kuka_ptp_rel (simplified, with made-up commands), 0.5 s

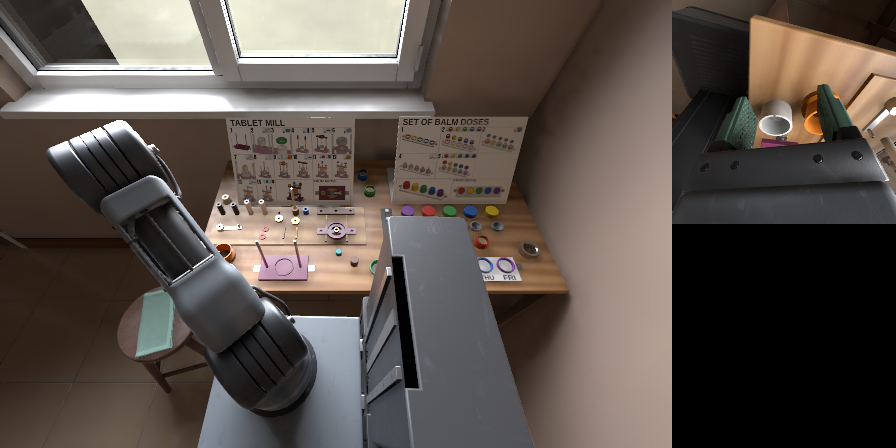R joints 45 45 113 0 21 -69, 345 -284 798, 0 0 -100, 41 -91 0, 68. Torso joints 529. Base. Head -89 54. Camera -58 93 1547, 1 -58 -81, -100 -2 0

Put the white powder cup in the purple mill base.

PTP_REL {A1 1.87, A2 -3.54, A3 3.42, A4 0.28, A5 0.07, A6 17.57}
